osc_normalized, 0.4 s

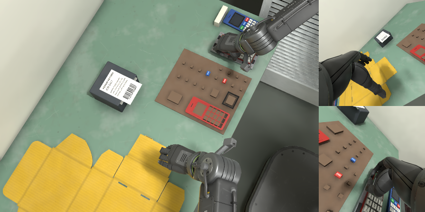R 534 -208 844, -5 -1 -100, 100 -2 -5, 5, tips 14 27 91, 15 52 92, 5 37 62, -9 34 55, -18 33 50. L 484 176 1011, 0 0 -100, -100 0 0, 81, tips 13 10 103, 18 -89 104, 3 -90 105, -11 -90 102, -24 -88 86. Camera 378 309 2010, 22 -22 -95, -88 -47 -9

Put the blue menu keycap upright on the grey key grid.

[0.139, 0.283, -0.053, 0.007, -0.075, 0.041, 0.89, 0.000, 0.000, 0.000, 0.000, 0.000, 0.000, 0.000, 0.000, 0.000, 0.000, 0.000, 0.000, 0.000, 0.000, 0.000, 0.001, 0.002, -0.001, 0.000, 0.000, 0.000, -1.00, 0.000, 0.000, 0.000, 0.000, 0.000, 0.000, 0.000, 0.000, 0.000, 0.000, 0.000, 0.000, 0.000, 0.000, 0.000]
